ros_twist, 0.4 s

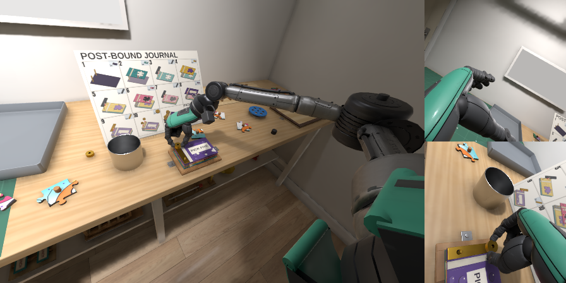R 553 -250 58, -2 0 -100, 61 79 -1, 7, tips 12 31 124, 17 62 125, 7 45 69, -10 42 62, -21 40 56. L 364 393 286, 69 -71 -14, -69 -60 -41, 96, tips 15 12 123, 21 -106 124, 4 -106 125, -13 -107 122, -28 -104 102. Base. Head -37 29. Camera 181 -54 439, 56 -52 -64, -58 -80 15

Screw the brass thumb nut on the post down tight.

right_twist: {linear: {x: 0.000, y: 0.000, z: 0.000}, angular: {x: 0.00, y: 0.00, z: 0.00}}
right_gripper: {position: 0.013}
right_thumb: {thumb_x: -0.007, thumb_y: -0.049, thumb_z: 0.012}
right_index: {index_x: -0.007, index_y: 0.046, index_z: 0.012}
right_middle: {middle_x: 0.000, middle_y: 0.000, middle_z: 0.000}
right_ring: {ring_x: 0.000, ring_y: 0.000, ring_z: 0.000}
right_little: {little_x: 0.000, little_y: 0.000, little_z: 0.000}
left_twist: {linear: {x: 0.000, y: 0.000, z: 0.000}, angular: {x: 0.00, y: 0.00, z: 0.00}}
left_gripper: {position: 0.096}
left_thumb: {thumb_x: 0.000, thumb_y: 0.000, thumb_z: 0.000}
left_index: {index_x: 0.000, index_y: 0.000, index_z: 0.000}
left_middle: {middle_x: 0.000, middle_y: 0.000, middle_z: 0.000}
left_ring: {ring_x: 0.000, ring_y: 0.000, ring_z: 0.000}
left_little: {little_x: 0.000, little_y: 0.000, little_z: 0.000}
cmd_vel: {linear: {x: 0.000, y: 0.000}, angular: {z: 0.000}}
head: {pan: 0.00, tilt: 0.00}
